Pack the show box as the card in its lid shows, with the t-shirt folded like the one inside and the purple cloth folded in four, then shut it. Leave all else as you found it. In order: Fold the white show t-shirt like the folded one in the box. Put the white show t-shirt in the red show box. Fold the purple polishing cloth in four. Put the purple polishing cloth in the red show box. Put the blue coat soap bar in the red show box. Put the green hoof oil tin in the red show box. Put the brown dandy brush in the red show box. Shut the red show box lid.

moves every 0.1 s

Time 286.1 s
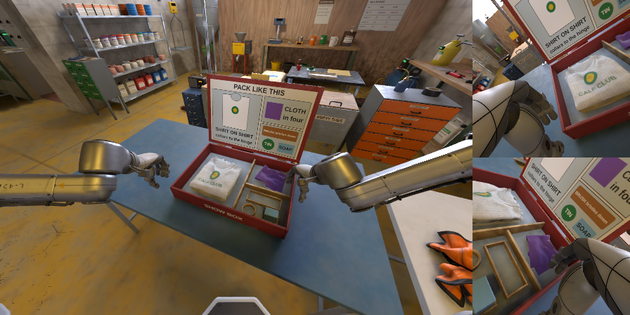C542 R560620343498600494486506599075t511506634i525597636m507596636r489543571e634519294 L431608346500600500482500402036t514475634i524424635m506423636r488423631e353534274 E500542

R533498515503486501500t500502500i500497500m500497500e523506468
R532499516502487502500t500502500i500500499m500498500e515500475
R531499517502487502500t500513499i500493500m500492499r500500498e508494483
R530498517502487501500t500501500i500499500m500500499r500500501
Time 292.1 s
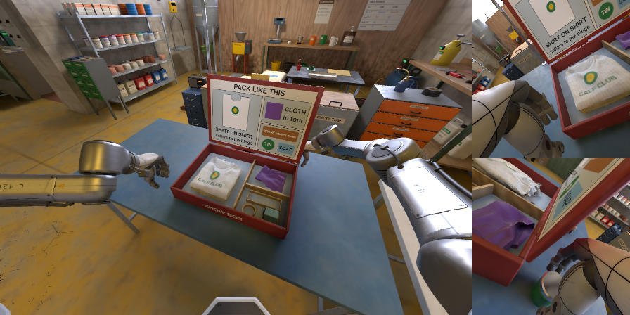C542 R584647408497600496414500550059t513514634i526589636m507588635r489543572e604564321 L431608345500600500482500402036t514475634i524424635m506423636r488423631e353534274 E500542

Ri500495500m500495500
Rt501504500i500495500m500495500
Rt501504500i500495500m500495500
Rt501504500i500495500m500495500
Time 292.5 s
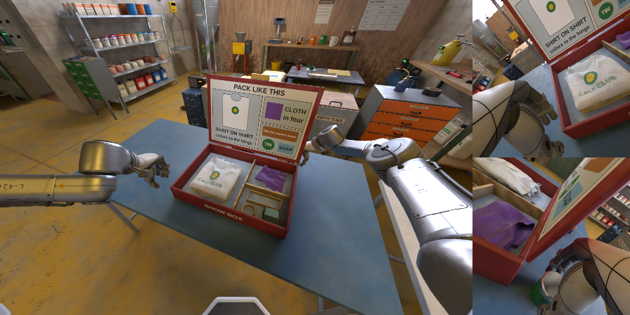C542 R584647408497600496414500550048t513518634i525583636m507581635r489543572e604564321 L431608345500600500482500402036t514475634i524424635m506423636r488423631e353534274 E500542

Rt501504500i500494500m500495500
Rt501504500i500494500m500495500
Rt500499500i500494500m500500499
Ri500494500m500501500
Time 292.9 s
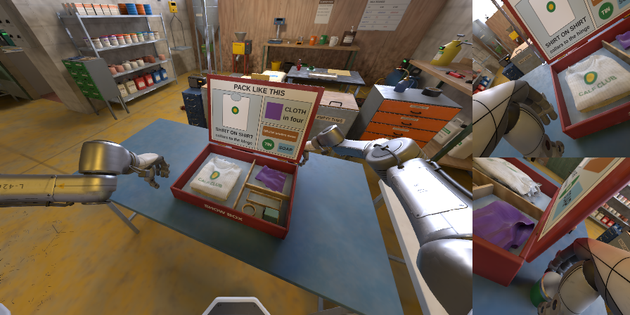C542 R584647408497600496413500550041t513520634i526576636m507578636r489543572e604564321 L431608345500600500482500402036t514475634i524424635m506423636r488423631e353534274 E500542

Rt500506499i500498499m500497499
Rt501516497i499495498m500492498r500500497
Rt502522496i499493498m500490497
Rt501516497i499493498m500493498r500500497
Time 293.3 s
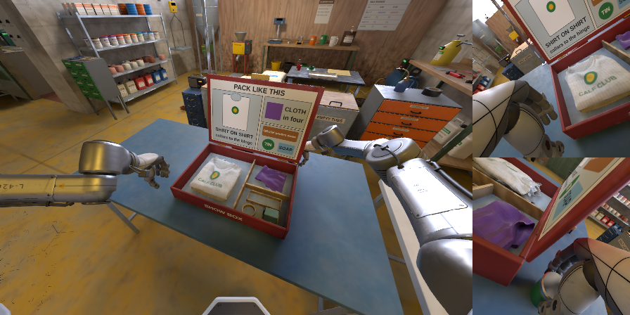C542 R584647408497600496414500550039t514521634i526575635m507577635r489543570e604564321 L431608345500600500482500402036t514475634i524424635m506423636r488423631e353534274 E500542

Rt501516497m500492498r500500497
Rt501516497r500500497
Rt501517497i499492499r500500497
Rt501517497m499491498r500501497
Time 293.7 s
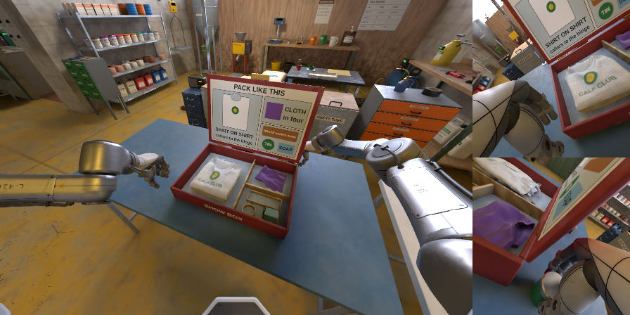C542 R584647408497600496413500550038t514522634i526575635m507577635r489543566e604564321 L431608345500600500482500402036t514475634i524424635m506423636r488423631e353534274 E500542

Rt501517496r500501497
Rt501518496i499492498r500501497
Rt501518496m500491497
Rt501519497i499491498m500490497r500501498
